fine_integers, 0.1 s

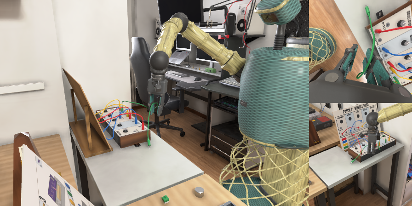R 691 79 118, 7 -1 -100, 90 -42 7, 26. Base. Camera 846 1029 471, -15 -94 -31, -99 16 -1
69136,7946,11830,26078,16637,898,2613,0,0,0

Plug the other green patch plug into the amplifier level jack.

68399,9523,12309,28449,12685,471,2613,-18,2,1
